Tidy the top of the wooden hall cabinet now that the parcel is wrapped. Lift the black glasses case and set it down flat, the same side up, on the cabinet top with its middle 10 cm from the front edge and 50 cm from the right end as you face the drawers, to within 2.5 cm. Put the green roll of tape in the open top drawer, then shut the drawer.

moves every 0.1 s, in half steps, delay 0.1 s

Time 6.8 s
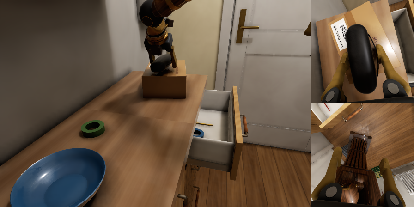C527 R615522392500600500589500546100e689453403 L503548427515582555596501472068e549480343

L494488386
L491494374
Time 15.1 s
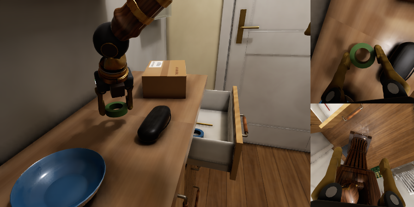C527 R615522392500600500589500546100e689453403 L469564371485591538593500536062e537473323

L621466555499518498500
L621466555500518500500
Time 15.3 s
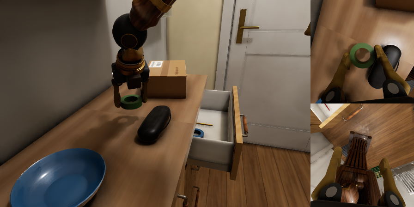C527 R615522392500600500589500546100e689453403 L480561376487591539595500531062e543465325

L620466553500518500500
L620464553500518500500e560476551
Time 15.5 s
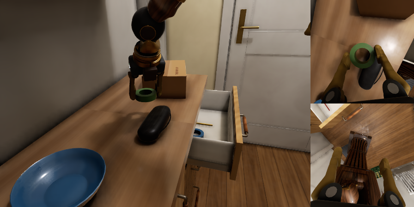C527 R615522392500600500589500546100e689453403 L490558381489591540597500525062e548459326

L620464553499516498500e564480554
L620466553499518498500e565484553
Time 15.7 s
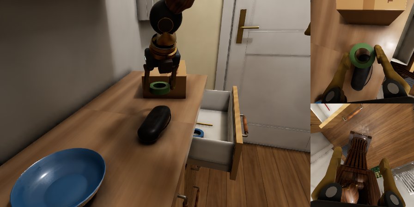C527 R615522391500600500589500546100e689453403 L501555386491591540598501520062e553454328

L621468555499518498500e563490552
L619472555502518499500e564498554
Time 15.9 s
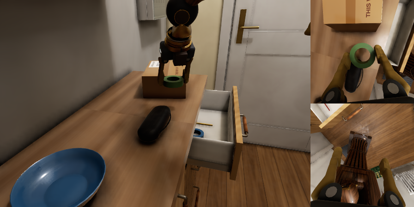C527 R615522392500600500589500546100e689453403 L512552391493591540599500515062e560450330

L617484562502518499500e559508558
L615498568500522500500
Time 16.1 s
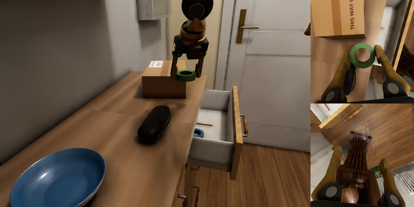C527 R615522391500600500589500546100e689453403 L522550397496591541600500509062e566447332

L609514574499526498500
L602530579499532498500
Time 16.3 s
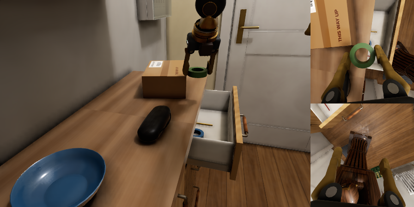C527 R615522392500600500589500546100e689453403 L532550403498591540600501503062e572446335

L594546581502534499500
L586558582502534499500
